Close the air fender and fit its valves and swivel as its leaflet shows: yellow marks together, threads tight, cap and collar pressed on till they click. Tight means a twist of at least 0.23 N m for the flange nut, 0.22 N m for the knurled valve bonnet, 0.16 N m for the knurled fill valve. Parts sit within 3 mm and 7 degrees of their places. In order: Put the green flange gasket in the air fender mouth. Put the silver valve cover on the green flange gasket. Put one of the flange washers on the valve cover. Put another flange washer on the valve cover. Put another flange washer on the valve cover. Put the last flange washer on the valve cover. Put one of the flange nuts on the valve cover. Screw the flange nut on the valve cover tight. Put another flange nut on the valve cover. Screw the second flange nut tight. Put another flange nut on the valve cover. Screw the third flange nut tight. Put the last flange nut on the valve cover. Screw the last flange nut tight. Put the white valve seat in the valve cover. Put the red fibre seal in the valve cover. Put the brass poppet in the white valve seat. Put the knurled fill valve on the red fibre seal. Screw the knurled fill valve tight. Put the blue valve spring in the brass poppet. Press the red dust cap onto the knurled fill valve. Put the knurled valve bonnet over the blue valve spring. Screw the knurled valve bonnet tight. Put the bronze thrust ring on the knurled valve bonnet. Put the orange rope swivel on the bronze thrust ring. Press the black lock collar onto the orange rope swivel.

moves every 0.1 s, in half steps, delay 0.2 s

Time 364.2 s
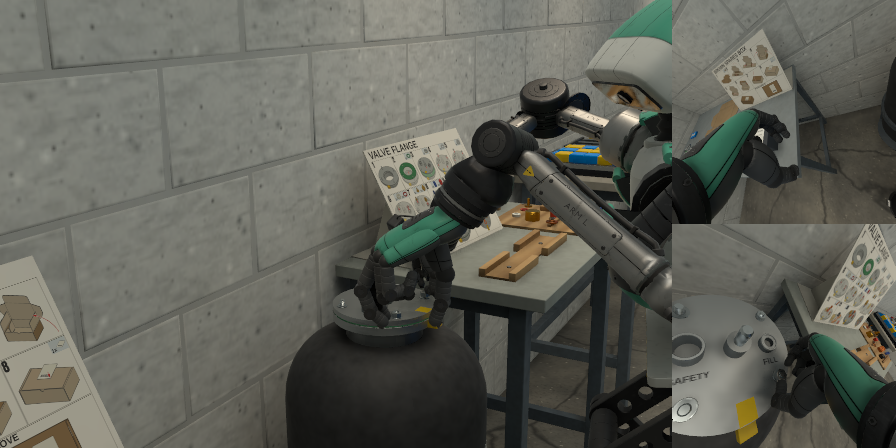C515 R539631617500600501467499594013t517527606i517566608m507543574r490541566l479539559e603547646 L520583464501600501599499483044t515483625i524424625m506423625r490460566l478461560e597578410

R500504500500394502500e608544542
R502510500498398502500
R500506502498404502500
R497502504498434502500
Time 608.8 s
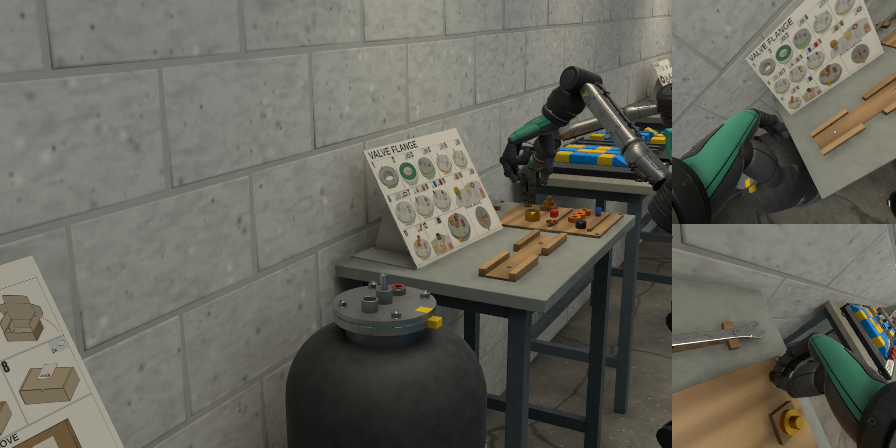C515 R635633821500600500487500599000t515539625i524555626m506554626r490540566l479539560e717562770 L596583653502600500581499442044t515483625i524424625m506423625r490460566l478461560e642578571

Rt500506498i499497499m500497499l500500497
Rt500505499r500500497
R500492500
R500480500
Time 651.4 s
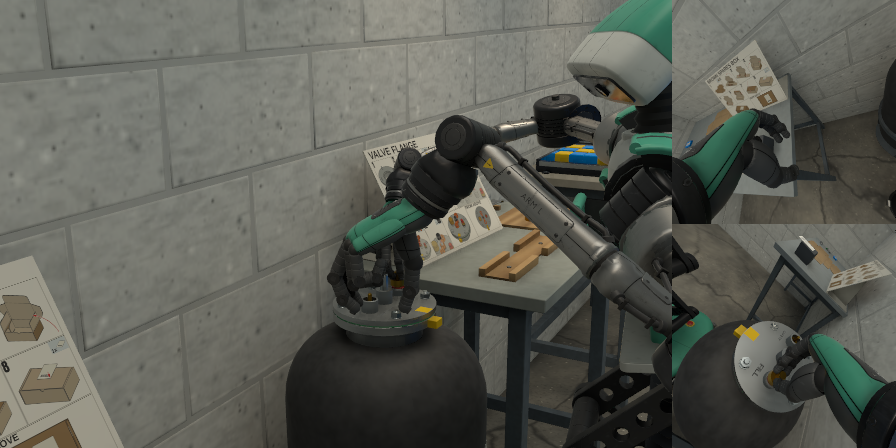C515 R526622623502600500448502414006t515535624i524553625m506558625r490542556l478542551e614555663 L512583475501600501598499481044t515483625i524424625m506423625r490460566l478461560e588577419

hold
R498502502500498502500r500501500
R498500500500492502500t501506498i499498499m500498499
R498500500502484502500t500499500i500501500m500501500r500499500
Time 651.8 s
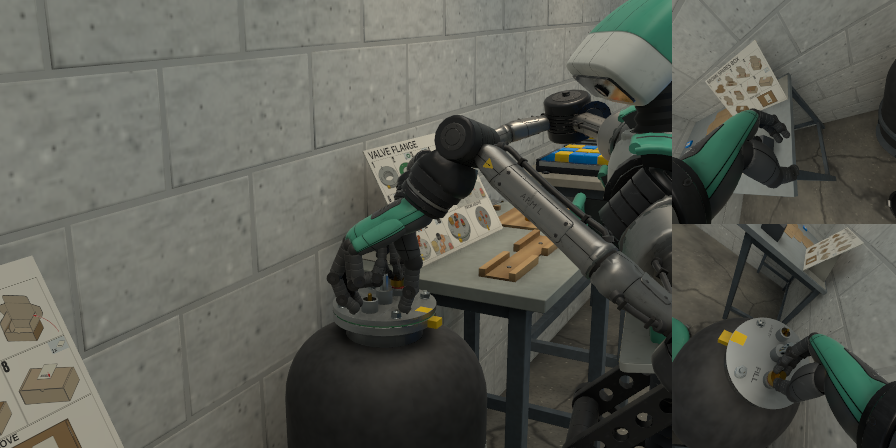C515 R526622623501600499433500426006t515535624i524553625m506558625r490542556l478542551e618554664 L512583475501600501598499481044t515483625i524424625m506423625r490460566l478461560e588577419

R498500500502468502500r500499500
R498498500500448502500t500499500i500502500m500502500
R498498502500422500500t500498500i500502500m500502500
R498498502500400500500t500497500i500504500m500504500
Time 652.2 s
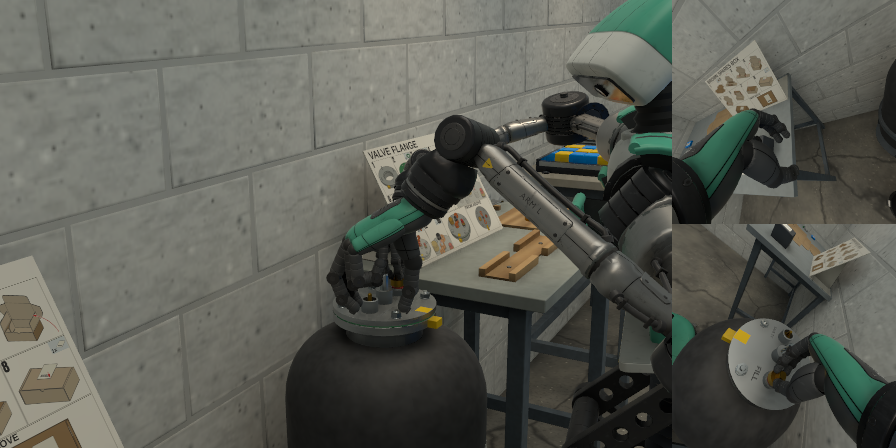C515 R526622623501600500442500418009t515533625i524554625m506559625r490542556l478542550e616555664 L512583475501600501598499481044t515483625i524424625m506423625r490460566l478461560e588577419

R498498500500388500500t500497500i500507500r500498502l500499501
R498496498500386500500t500499500i500507500r500499506l501498505e407506445
R500496498500386500500i500505500r500499505l500498504
R500496500500386500500r500500504l501498506
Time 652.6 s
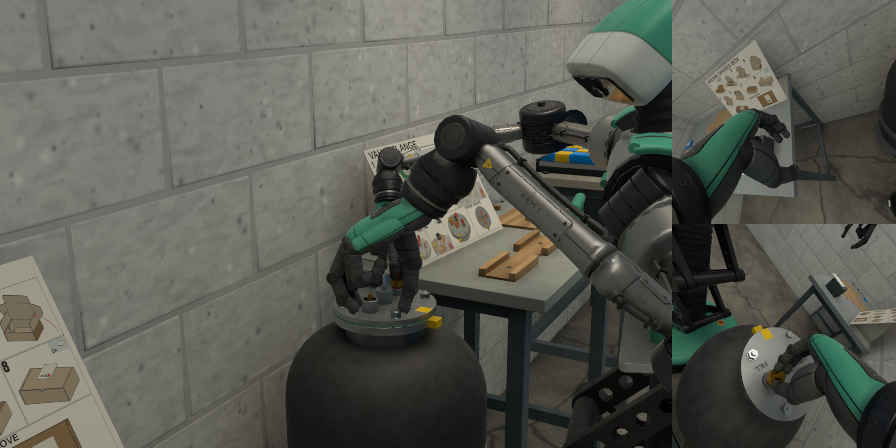C515 R526622624501600500503500400015t515530625i524559625m506562625r490541556l478542551e602559658 L512583475501600501598499481044t515483625i524424625m506423625r490460566l478461560e588577419

R500498500500386500500r500500502
R500500500500386498500r500500502l501499504
R500500500502386498500r500500502e454480444
R500500500502386500500r500500502e468462455
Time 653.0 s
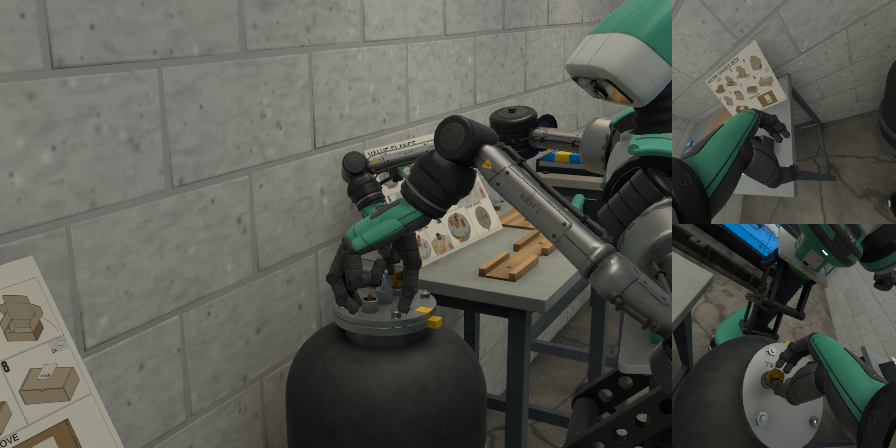C515 R526622623500600500574500433018t515530625i524564625m506563625r490540562l479539557e585560646 L511583475501600501598499481044t515483625i524424625m506423625r490460566l478461560e588578419

R500498502502386500500r500500502
R500498502502386500500r500500502e490454478
R500498502502388500500
R500496502502388500500e515452505
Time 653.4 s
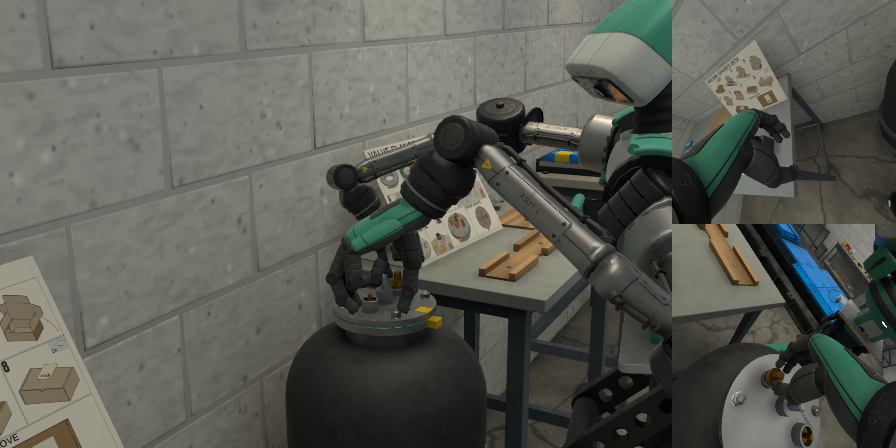C515 R526622623500600500600500507018t515530625i524564625m506563625r490540565l479539559e578554637 L511583475501600501598499481044t515483625i524424625m506423625r490460566l478461560e588577419

R502498500500388500500
R500498500500388500500
R500498500500388500500
R500498500500388500500
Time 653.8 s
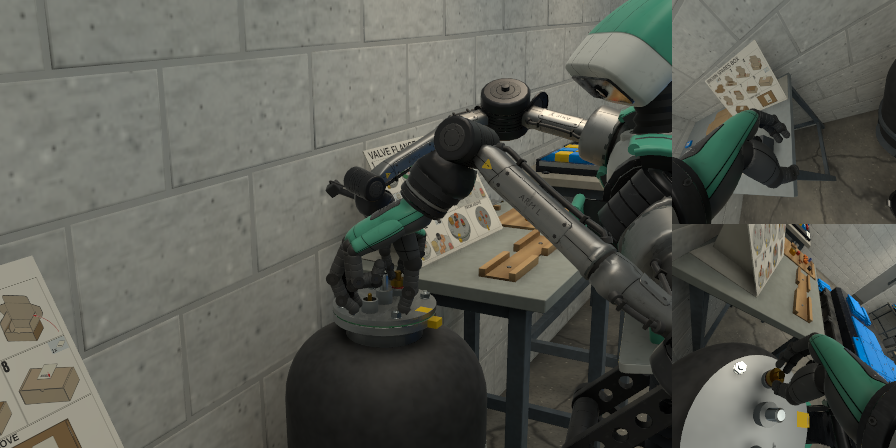C515 R526622624499600500564500577018t515530625i524564625m506563625r490540566l479539559e581545637 L512583475502600501598499481044t515483625i524424625m506423625r490460566l478461560e588578419

R502498500500388500500
R502500500500390500500
R502500500500390500500e583506565
R500500500500388502500e592530569
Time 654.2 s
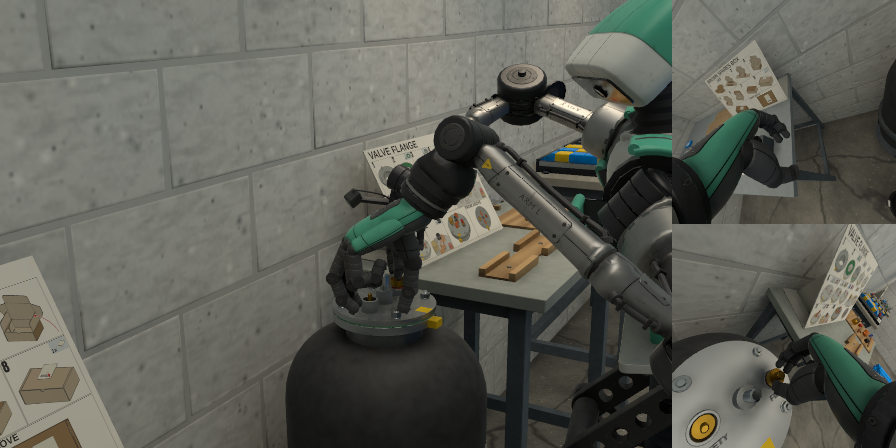C515 R526622623499600500489500599018t515530625i524564625m506563625r490540566l479539559e591539646 L512583475501600501598499481044t515483625i524424625m506423625r490460566l478461560e588577419

R502502500500388502500e601540567
R502502500498390502500e599550556
R500502502498396500500
R500502502498404500500
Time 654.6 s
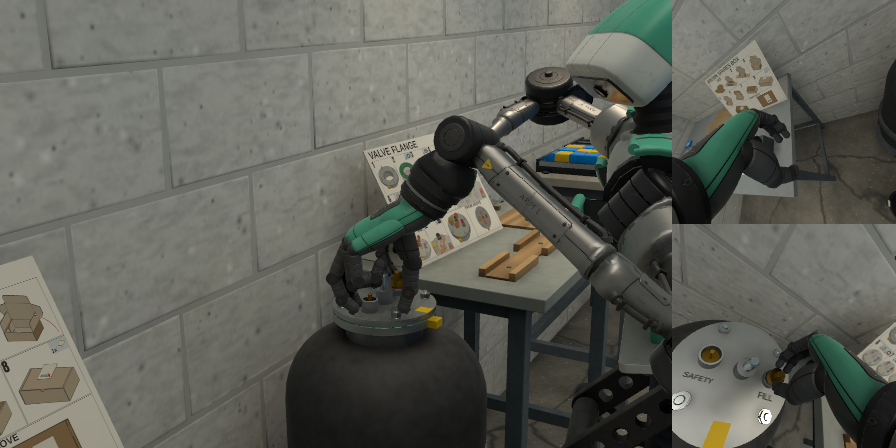C515 R526622623500600500421499561018t515530625i524564625m506563625r490540566l479539559e608543658 L512583475501600501598499481044t515483625i524424625m506423625r490460566l478461560e588578419

R498502502498430502500
R498500502497466504500
hold
hold
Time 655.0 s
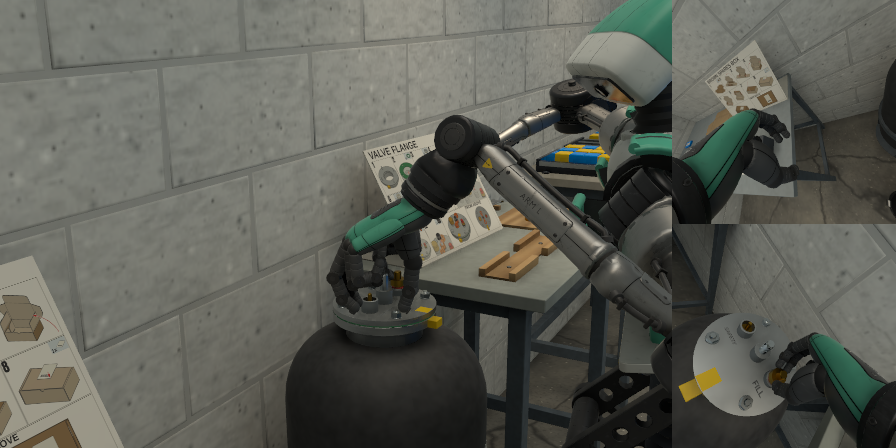C515 R526622623500600501400500499018t515530625i524564625m506563625r490540566l479539559e621549664 L512583475501600501598499481044t515483625i524424625m506423625r490460566l478461560e588577419

hold
hold
Rt500504500i500498501m500497501
Rt500506500i500496501m500496501
Ri500495500m500495500
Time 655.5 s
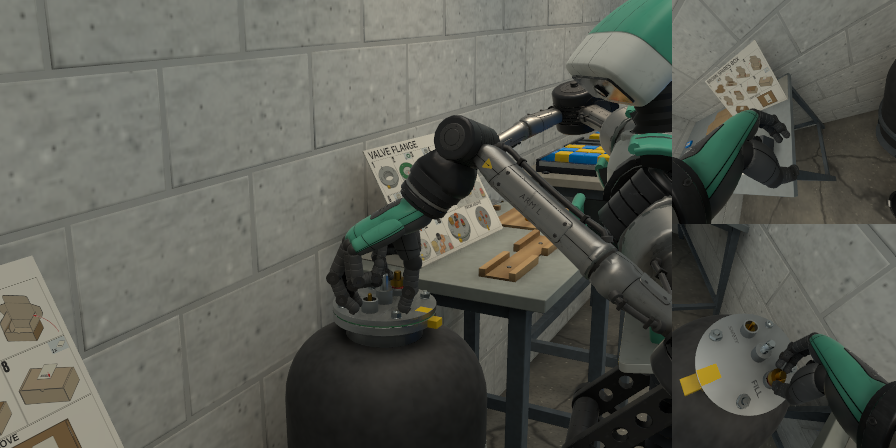C515 R526622623499600500400499495018t515530625i524564625m506563625r490540566l479539559e622549664 L512583475501600501598499481044t515483625i524424625m506423625r490460566l478461560e588577419

Ri499493500m500494500
Rt500500499i499493499m500494499
Rm500499499
Rt500503499i500495500m500497499
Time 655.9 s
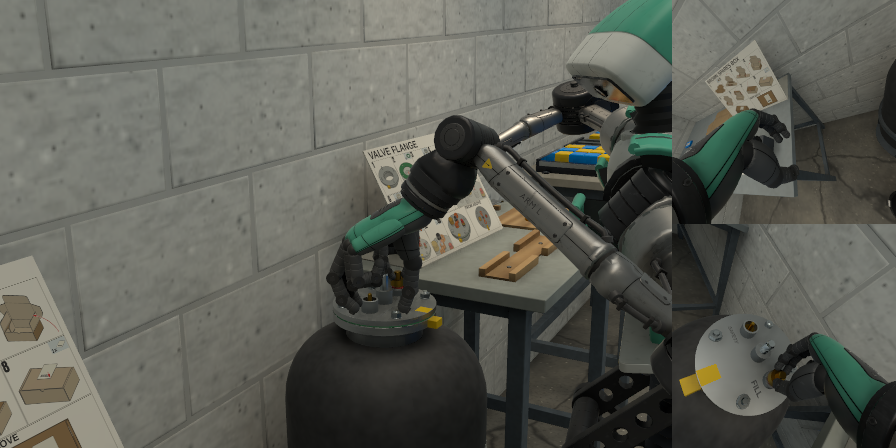C515 R526622623499600500400499495010t515534625i524559626m506559626r490540566l479539559e622549664 L512583475501600501598499481044t515483625i524424625m506423625r490460566l478461560e588577419

Rt500508498i500498499m500496498
Rt501513497i499497499m500494498r500500497l500501498
Rt501515496i499496498m499493497l501500497
R500500500500510498500t501512496i499496498r500500497l501500497
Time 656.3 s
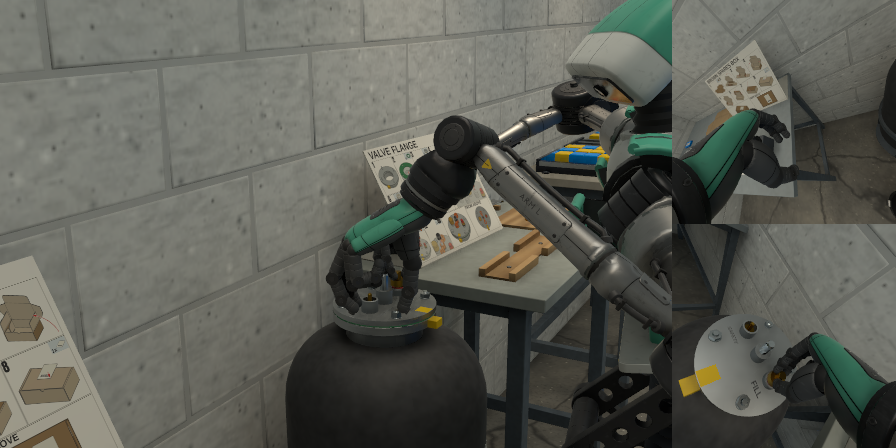C515 R526622623499600500400499495008t515533625i524554626m507558626r490540566l479539559e622549664 L511583475501600501598499481044t515483625i524424625m506423625r490460566l478461560e588577419

R500502500500546498500t501512496r500500497l501500497e485522501 Le500498500
R500502502500582500500i499495498m500492497r500500497
R500502502500604500500m500493497r500500497l500500498
R500502502500610500500r500500497l500500498
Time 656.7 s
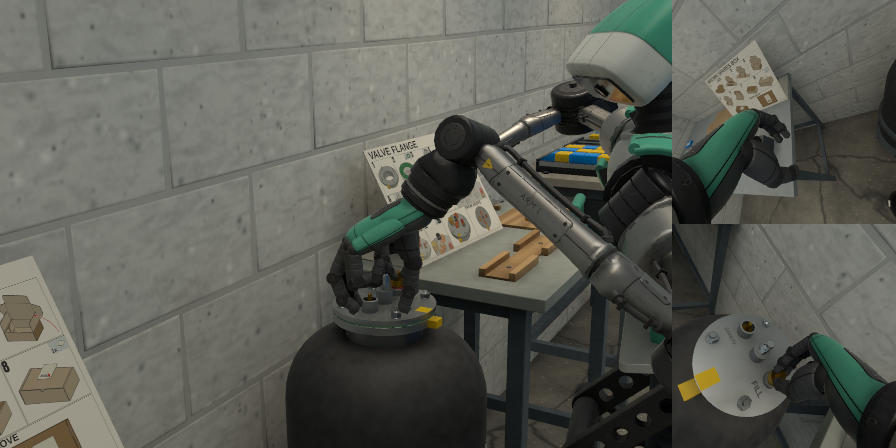C515 R526622623500600500400500508006t515535624i524554625m506558626r490540562l479539556e621551664 L512583475501600501598499481044t515483625i524424625m506423625r490460566l478461560e588577419

R500502502500610500500
R500502502502610500500
R502502502502610498500t500512496r499501498l500501499e409498445
R502502500500612498500
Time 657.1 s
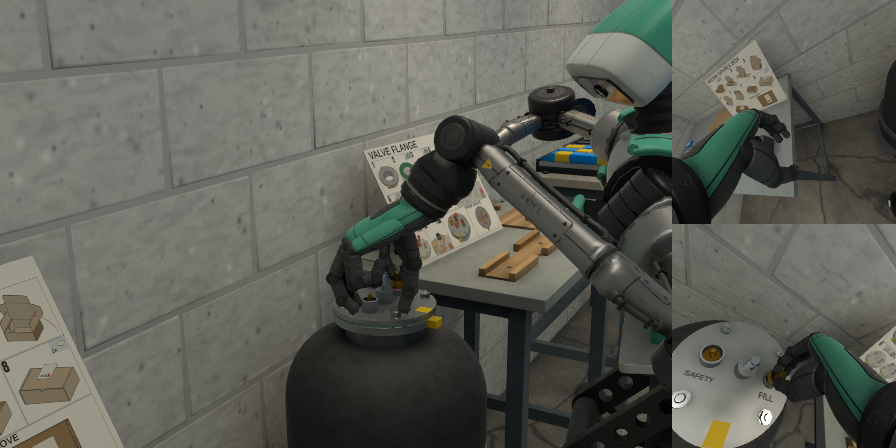C515 R526622623499600499432500574006t516535624i524554625m506558625r491540559l479539553e606551659 L511583475501600501598499481044t515483625i524424625m506423625r490460566l478461560e588577419

R502502500500610498500e426498440
R502502500500610498500r500501499l500501499e435480436
R504502501500610498500e445476438
R504502501500610498500e454486444
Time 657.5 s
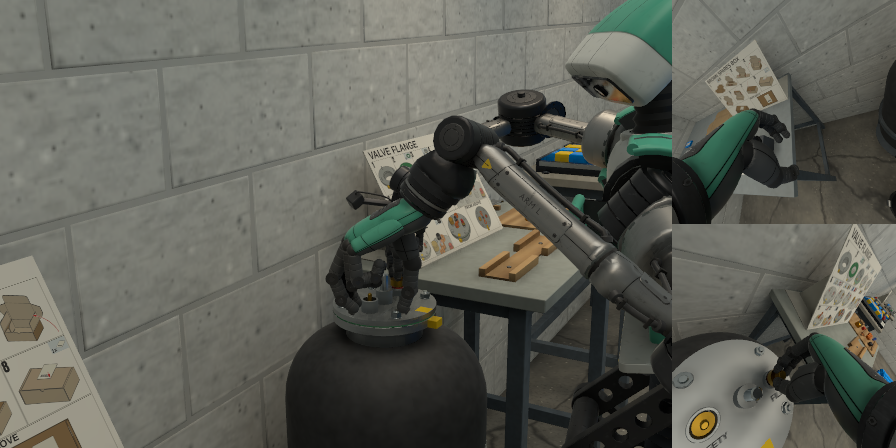C515 R526622624499600500505500600006t516535624i524554625m506558625r490541557l479540552e589552648 L511583475501600501598499481044t515483625i524424625m506423625r490460566l478461560e588577419

R502502498500608500500r500501499l500501499
R502502498500608500500
R502502498500610500500
R502502498500610500500
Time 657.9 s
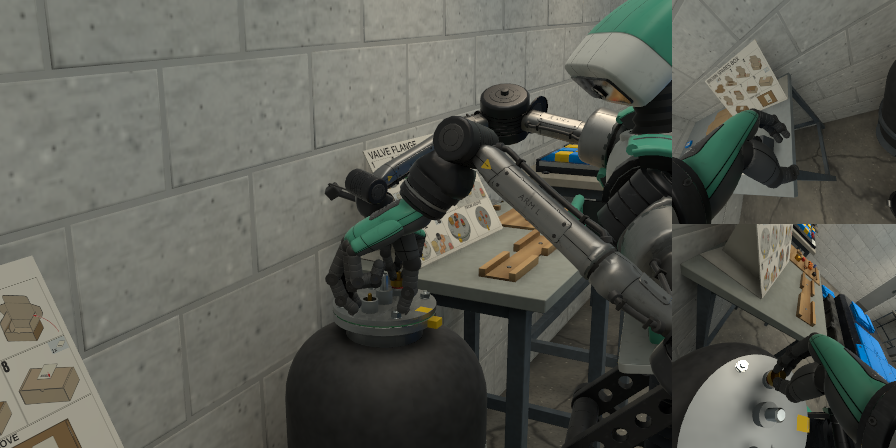C515 R526622624500600502574499567006t516535624i524554625m506557625r490542557l478541551e579549638 L511583475501600501598499481044t515483625i524424625m506423625r490460566l478461560e588577419

R502502498500610500500
R502502498500608502500
R502502498500608502500
R500502498500610502500
